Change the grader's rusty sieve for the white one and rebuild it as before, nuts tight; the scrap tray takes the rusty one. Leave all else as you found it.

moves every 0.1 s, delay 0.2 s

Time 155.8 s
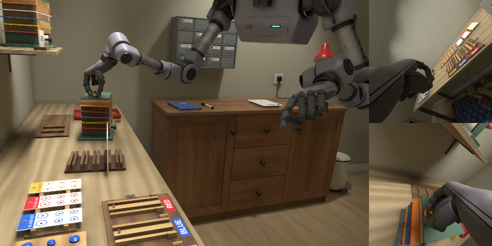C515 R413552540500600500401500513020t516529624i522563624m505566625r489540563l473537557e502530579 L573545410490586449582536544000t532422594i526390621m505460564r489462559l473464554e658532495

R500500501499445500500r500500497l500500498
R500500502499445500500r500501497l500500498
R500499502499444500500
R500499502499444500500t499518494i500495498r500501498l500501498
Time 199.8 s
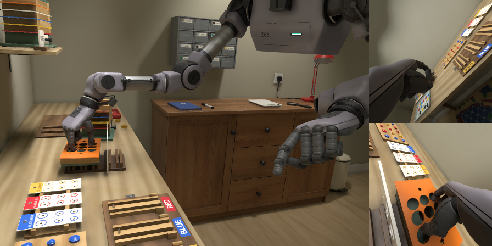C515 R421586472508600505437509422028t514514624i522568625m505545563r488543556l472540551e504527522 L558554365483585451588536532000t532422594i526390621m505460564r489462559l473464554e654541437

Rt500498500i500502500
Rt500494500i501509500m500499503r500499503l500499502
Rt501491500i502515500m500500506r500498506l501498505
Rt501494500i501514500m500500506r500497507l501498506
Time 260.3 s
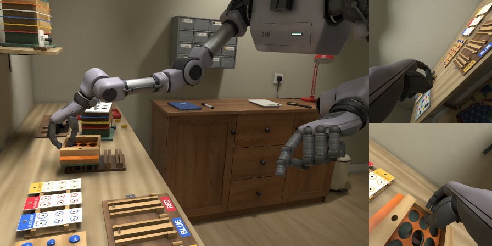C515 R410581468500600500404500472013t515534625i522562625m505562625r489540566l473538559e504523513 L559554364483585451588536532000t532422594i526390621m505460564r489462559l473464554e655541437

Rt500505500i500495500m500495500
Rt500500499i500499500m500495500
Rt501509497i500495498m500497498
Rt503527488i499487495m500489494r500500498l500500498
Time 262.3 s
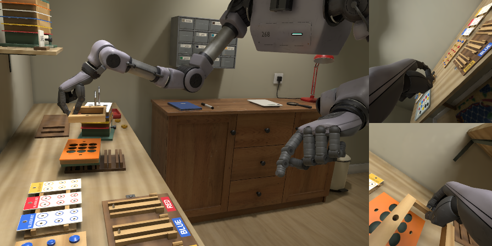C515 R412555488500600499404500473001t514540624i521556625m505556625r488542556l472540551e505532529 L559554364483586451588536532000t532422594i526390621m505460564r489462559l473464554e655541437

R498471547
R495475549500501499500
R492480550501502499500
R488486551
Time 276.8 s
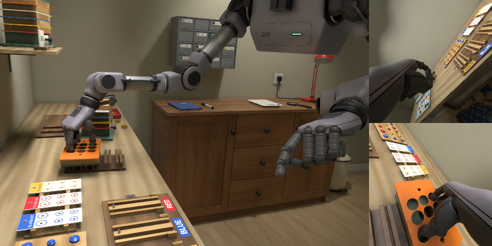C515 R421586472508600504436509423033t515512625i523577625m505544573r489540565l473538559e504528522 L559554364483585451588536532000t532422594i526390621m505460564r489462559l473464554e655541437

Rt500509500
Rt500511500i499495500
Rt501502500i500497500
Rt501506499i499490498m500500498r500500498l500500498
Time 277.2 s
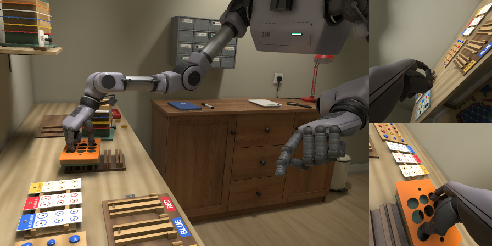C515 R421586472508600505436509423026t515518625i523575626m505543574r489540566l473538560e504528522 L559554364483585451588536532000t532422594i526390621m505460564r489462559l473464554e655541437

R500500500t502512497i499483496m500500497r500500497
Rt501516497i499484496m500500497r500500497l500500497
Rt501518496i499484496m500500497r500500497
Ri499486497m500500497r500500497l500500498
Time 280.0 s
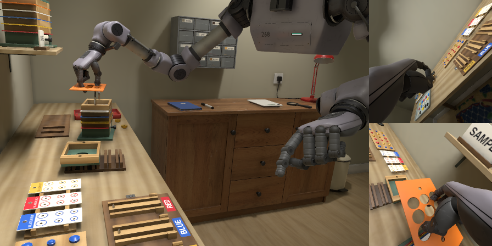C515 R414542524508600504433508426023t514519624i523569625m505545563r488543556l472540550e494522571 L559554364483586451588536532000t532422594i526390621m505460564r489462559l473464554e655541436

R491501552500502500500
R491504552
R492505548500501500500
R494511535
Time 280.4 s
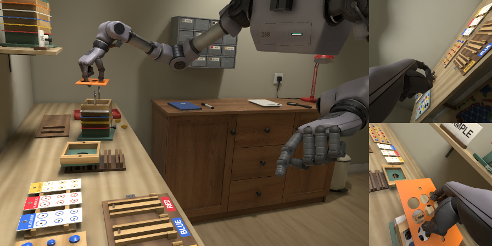C515 R410542547508600504431509428023t514519624i522569625m505545563r488543556l472540550e495511593 L559554364483586451588536532000t532422594i526390621m505460564r489462559l473464554e655541436

R496516520500501500500
R499512507
hold
R499499500
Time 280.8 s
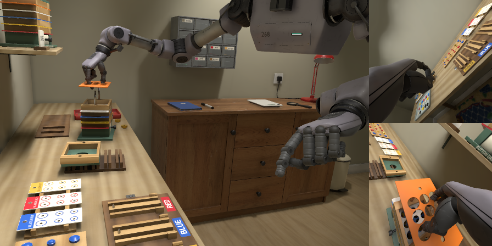C515 R409547557509600504431509428023t514519624i522569625m505545563r488543556l472540550e497507599 L559554364483585451588536532000t532422594i526390621m505460564r489462559l473464554e655541437

hold
R500500500
R501503501501500499500
R501506501501500498500
R500506500
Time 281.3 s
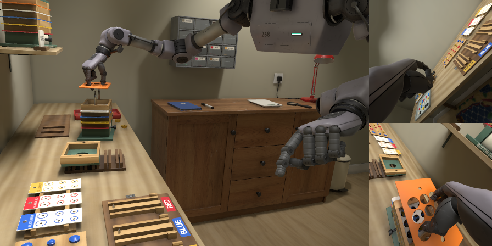C515 R409548558509600504431509429023t514519624i522569625m505545563r488543556l472540550e497507599 L559554364483585451588536532000t532422594i526390621m505460564r489462559l473464554e655541437

R500506501
R500506501
R500506500
hold
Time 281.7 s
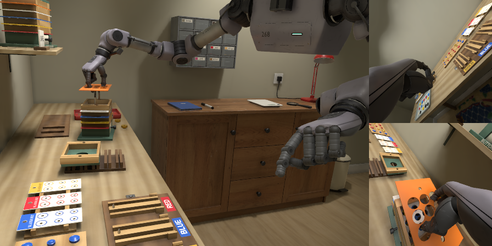C515 R409550558510599505431511429023t514519624i522569625m505545563r488543556l472540550e497509597 L559554364483585451588536532000t532422594i526390621m505460564r489462559l473464554e655541437

hold
hold
R500508500
R500516500
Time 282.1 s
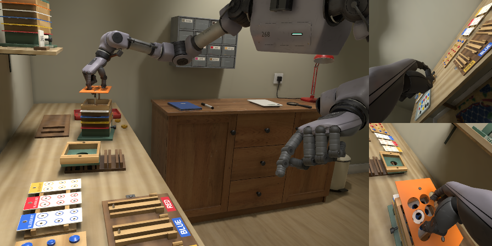C515 R409552558510599505431511429023t514519624i522569625m505545563r488543556l472540550e497509597 L559554364483585451588536532000t532422594i526390621m505460564r489462559l473464554e655541437

R500514500
R500507500
R500503500
R500502500
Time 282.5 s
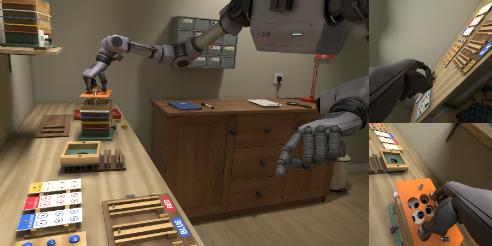C515 R409557558510599505431511429023t514519624i522569625m505545563r488543556l472540550e498512595 L559554364483585451588536532000t532422594i526390621m505460564r489462559l473464554e655541437

R500502501
hold
R499500500
R498500499
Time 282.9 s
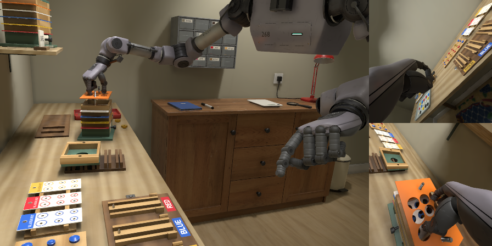C515 R409558558510599505431511429023t514519624i522569625m505545563r488543556l472540550e498512595 L559554364483585451588536532000t532422594i526390621m505460564r489462559l473464554e655541437

R499500499
R501500499
hold
R501500501
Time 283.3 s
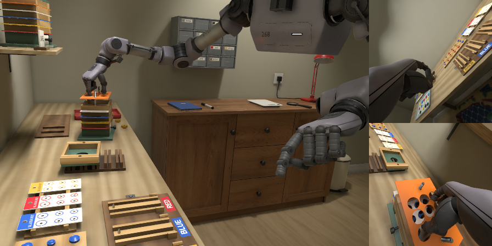C515 R409558558510599505431511429023t514519624i522569625m505545563r488543556l472540550e498513595 L559554364483585451588536532000t532422594i526390621m505460564r489462559l473464554e655541437

R500501501
R499501500
hold
hold
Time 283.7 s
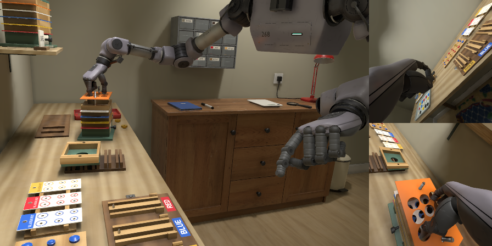C515 R409559558510599505431511429023t514519624i522569625m505545563r488543556l472540550e498513595 L559554364483585451588536532000t532422594i526390621m505460564r489462559l473464554e655541437

hold
R500508500
R500517500501499500500
R500517499
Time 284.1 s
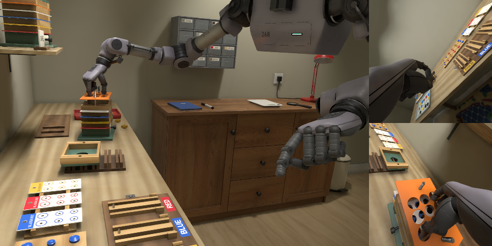C515 R409559558510599505431511429023t514519624i522569625m505545563r488543556l472540550e498513594 L559554364483585451588536532000t532422594i526390621m505460564r489462559l473464554e655541437

R500511499t503513498i499490498
R499505500t501504500i500496500
Rt500499500i500500501
Ri500501500
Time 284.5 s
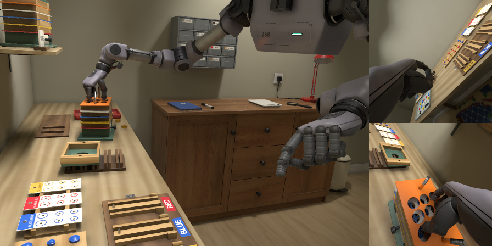C515 R409565557510599506431511428024t515519624i522569625m505545563r488543556l472540550e498516592 L559554364483585451588536532000t532422594i526390621m505460564r489462559l473464554e655541437

Rt500501500
Rt500501500i500502500
Rt500499500i500504500
Rt500495500i501511501m500499503r500499503l500499503
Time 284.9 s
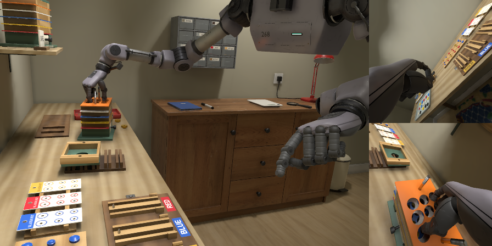C515 R409565558510599506431511428027t514515624i523569625m505545563r488543556l472540550e498516592 L559554364483585451588536532000t532422594i526390621m505460564r489462559l473464554e655541437

Rt501493500i502515501m500498507r500499505l500499504
Ri502516501m500498507r500499505l500499504
R501502500t500499500i501514500m500499507r500499506l500499505
Rt500501500i501508500m500500505r500499505l500499504
R500498500t500502500i500498500r500499504l500499504
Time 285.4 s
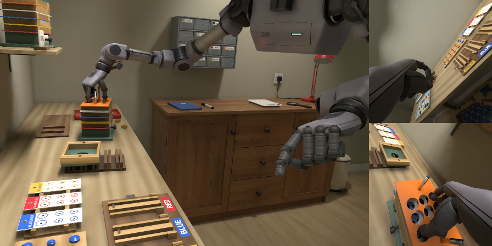C515 R409565558510599506431511428041t515509624i524586625m505543570r488541562l473539555e499516592 L559554364483585451588536532000t532422594i526390621m505460564r489462559l473464554e655541437

R499487500i499494500
R500475500m500500501
R500467500r500500501
R500465500
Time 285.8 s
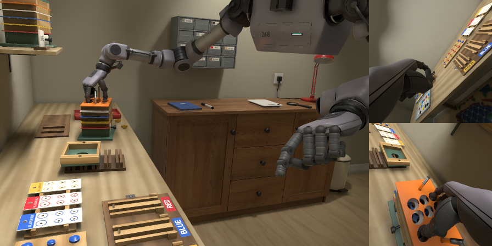C515 R409562558510599506431511428038t515511624i524584625m505543573r489540565l473538559e498514594 L559554364483585451588536532000t532422594i526390621m505460564r489462559l473464554e655541437

R500470500
R500476500
R500487500
hold
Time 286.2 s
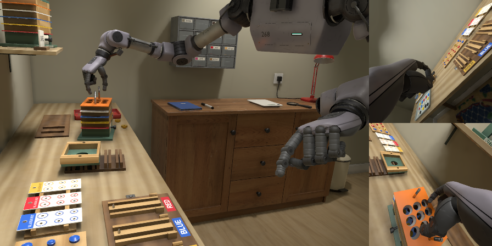C515 R409548558510599506431511428037t515511624i524582625m505543574r489540566l473538559e496508598 L558554364483585451588536532000t532422594i526390621m505460564r489462559l473464554e655541437

R500500500
hold
hold
Rt500497500i500503501m500500504
Rt500490501i501511502m500505523
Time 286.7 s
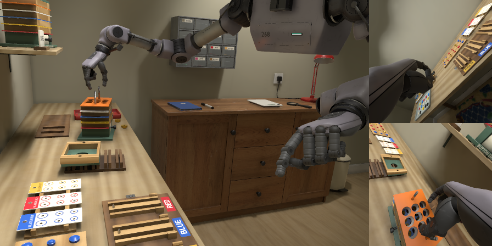C515 R409546558510599506431511428037t515511624i524582625m505543574r489540566l473538559e496507598 L559554364483585451588536532000t532422594i526390621m505460564r489462559l473464554e655541437

Rt500483500i501515501m500528544
Rt500481499i502518498m500552544
Rt500487497i501512497m500555526
Rt500493498i501507498
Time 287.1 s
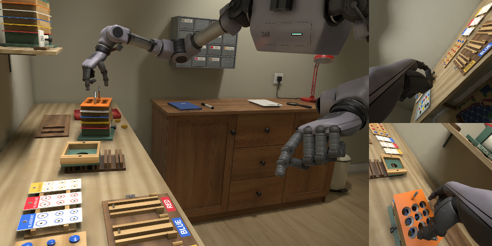C515 R409546558510599506431511428073t515495625i525598626m505568618r489540566l473538559e496507598 L559554364483585451588536532000t532422594i526390621m505460564r489462559l473464554e655541437

Rm500517500
hold
hold
hold
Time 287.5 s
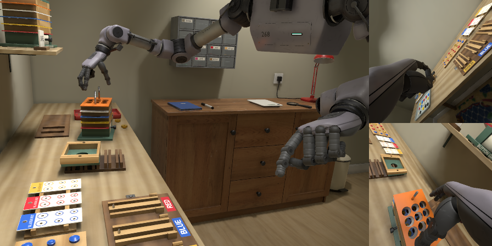C515 R409546558510599506431511428096t515488623i526606624m505606625r489540566l473538559e496507598 L559554364483585451588536532000t532422594i526390621m505460564r489462559l473464554e655541437

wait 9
R501498481500504501500t500509502i500495501m500497500
R501495461499507502500t500512502i499492501m500494500
R502494448499508502500t500514501i499490500m500491500
R502494447500509502500t500513500i499490500m500489500
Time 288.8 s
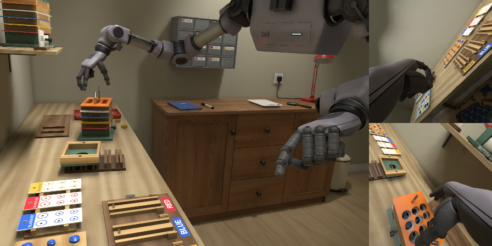C515 R409545549509599505428510432092t515495624i525600625m505603625r489540566l473538559e496512593 L559554365483585451588536532000t532422594i526390621m505460564r489462559l473464554e655541437

R501496445500509502500t500511500i499490500m500489500
R501499444499509502500t500510500i499490500m500489500
R502504445499509502500t500510500i499489500m500489500
R502509446500509502500t500511500i499489500m500489500
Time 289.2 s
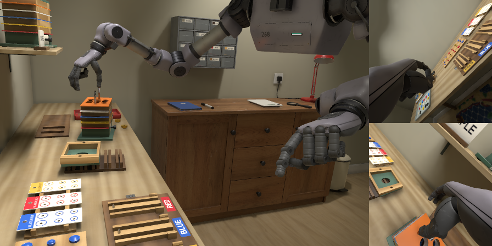C515 R409543526507600503419507442064t515510624i524587625m505589625r489540566l473538559e494523569 L559554364483585451588536532000t532422594i526390621m505460564r489462559l473464554e654541437

R502515448500509502500t500511500i499489500m500489500
R502520450500508502500t500509500i499489500m500489500
R503526453500507502500t500508500i499489500m500489500
R503530454500507502500t500502500i500495500m500495500
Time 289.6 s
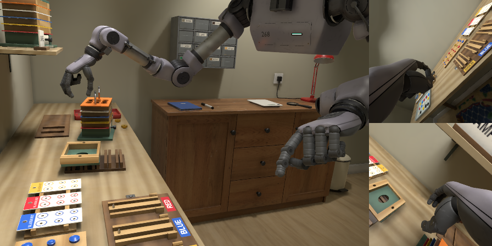C515 R409549503505600501412505454037t515522624i523573625m505576625r489540566l473538559e498529543 L559554364483585451588536532000t532422594i526390621m505460564r489462559l473464554e654541437

R502533456500507502500t500503500i500496500m500495500
R501534456500507502500m500499500
R501535456499508502500t501508498i500495499m500496499r500500498l500500499
R501534459499507502500t500501500i500499500m500498500r500499500l500500501
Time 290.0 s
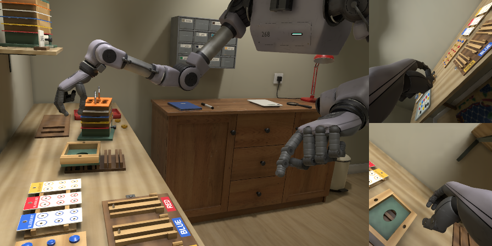C515 R410565481503600501407503465026t515527624i522566625m505568625r489540566l473538559e503528525 L559554364483585451588536532000t532422594i526390621m505460564r489462559l473464554e655541437

R502533468500505502500i500501500r500500501
R501529478500504502500r500500501l500500501
R500518490
hold
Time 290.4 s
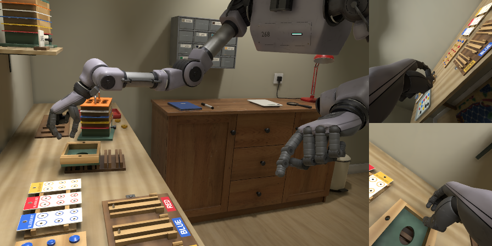C515 R410578467501600500404501471024t515528624i522566625m505566625r489540566l473538560e504523513 L559554364483585451588536532000t532422594i526390621m505460564r489462559l473464554e655541437

R499501501
hold
hold
hold
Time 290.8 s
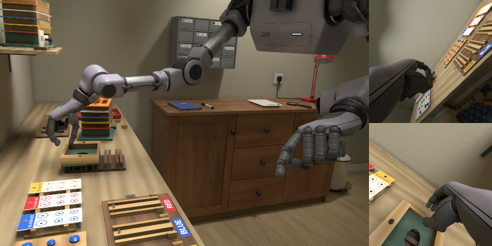C515 R410578467500600500404500472024t515527625i522567625m505566625r489540566l473538560e504523512 L559554364483585451588536532000t532422594i526390621m505460564r489462559l473464554e655541437

hold
R500501501
hold
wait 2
R500509499
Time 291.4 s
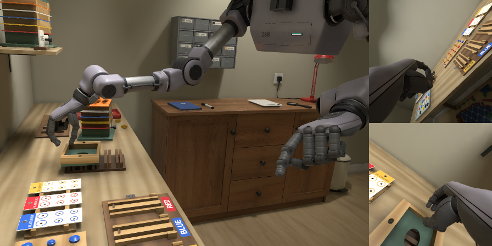C515 R410578468500600500404500472024t515527625i522567625m505566625r489540566l473538560e504523513 L559554364483585451588536532000t532422594i526390621m505460564r489462559l473464554e655541437

R500517498500501500500
R500518498
R500516499
R500509500
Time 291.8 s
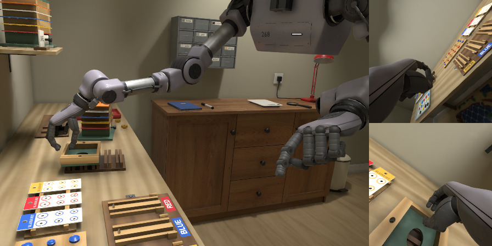C515 R410584467500600500404500472024t515527625i522567625m505566625r489540566l473538560e503521512 L559554364483585451588536532000t532422594i526390621m505460564r489462559l473464554e655541437

hold
hold
Rt500503500i500498500m500498500
Rt500506500i500495500m500495500
Rm500495500
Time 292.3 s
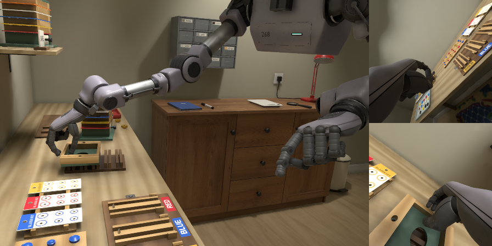C515 R410586467500600500404500472023t515528625i522566625m505566625r489540566l473538560e503520511 L559554364483585451588536532000t532422594i526390621m505460564r489462559l473464554e655541437

Rt500505500i500495500m500495500
Rt500505500i500495500m500495500
Rt500505500i500495500m500495500
Rt500505500i500495500m500495500
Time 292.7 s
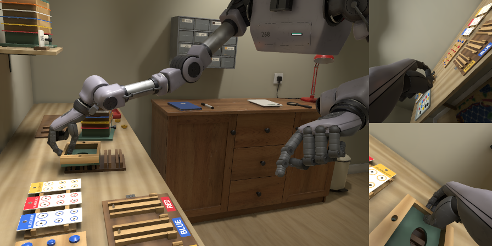C515 R410586467500600500404500472010t515535625i522560625m505560625r489540566l473538560e503520511 L559554364483585451588536532000t532422594i526390621m505460564r489462559l473464554e655541437

Ri499495500m500495500
Rt501509497i500496498m500496498l500500499
Rt503527487i499488494m500489493r500500497l500500497
Rt506542475i498480490m500482488
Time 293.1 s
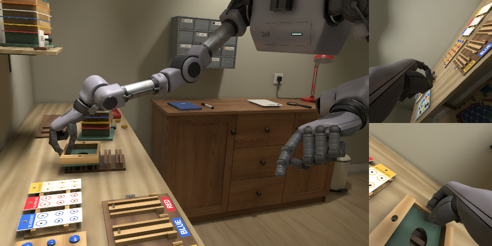C515 R410586467500600500404500472005t515536625i521556626m505556626r489540566l473538560e503520511 L559554364483585451588536532000t532422594i526390621m505460564r489462559l473464554e655541437

Rt507544472i498477489m500479487r500500497l500500497
Ri498476488r500500497l500500498
Rt508542473m500478487r500500497l500500498
Rr500500497l500500498
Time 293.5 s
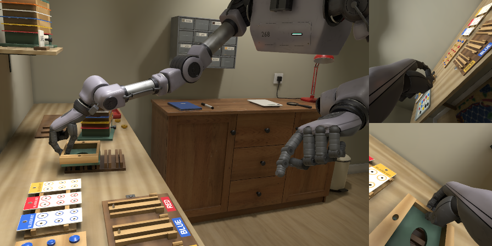C515 R410586467500600500404500472001t514540624i521556625m505556625r489540562l473538556e503520511 L559554364483585451588536532000t532422594i526390621m505460564r489462559l473464554e655541437

Rr500500497l500500498
hold
Rr500501497l500501498
hold
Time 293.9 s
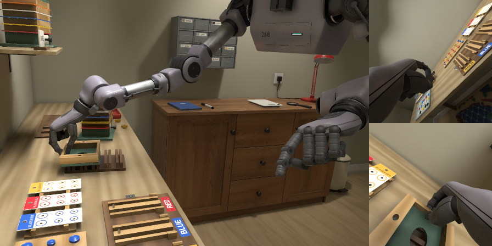C515 R410586467500600500404500472001t514540624i521556625m505556625r489540559l473538554e503520511 L559554364483585451588536532000t532422594i526390621m505460564r489462559l473464554e655541437

hold
R500499499r500501499l500501498
hold
hold
hold
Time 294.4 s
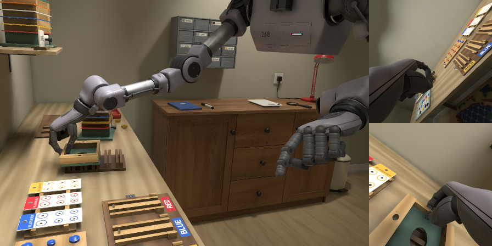C515 R410586467500600500404500472001t514540624i521556625m505556625r488542556l472539551e503520511 L559554364483585451588536532000t532422594i526390621m505460564r489462559l473464554e655541437

R499481503
R498462508
R496456520
R495459532500501500500
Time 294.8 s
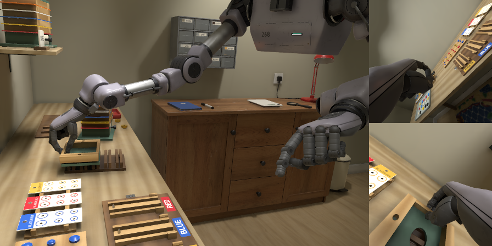C515 R410581468500600500404500473001t514540624i521556625m505556625r488542556l472539551e504523513 L559554364483585451588536532000t532422594i526390621m505460564r489462559l473464554e655541437

R494460539
R493462541500501499500
R492462541500501499500
R492463542
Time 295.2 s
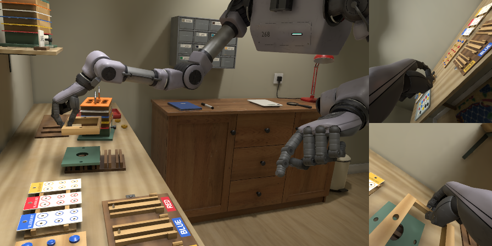C515 R408561484500600499403499474001t514540624i521556625m505556625r488542556l472539551e504528524 L559554364483586451588536532000t532422594i526390621m505460564r489462559l473464554e655541437

R492466543500501500500
R492468545
R492473547500502499500
R491477549t509541474m500478486r500501500l500501500
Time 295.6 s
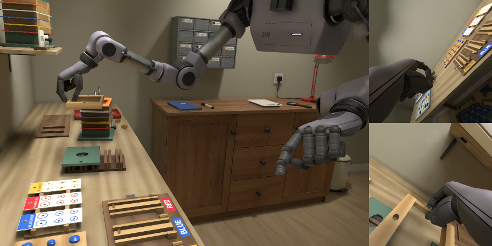C515 R405548500499600499403499475001t514540624i521556625m505556625r488542556l472539551e498528538 L559554364483585451588536532000t532422594i526390621m505460564r489462559l473464554e655541437

R491483551
R492488553501501500500
R492494554501502500500
R491498554
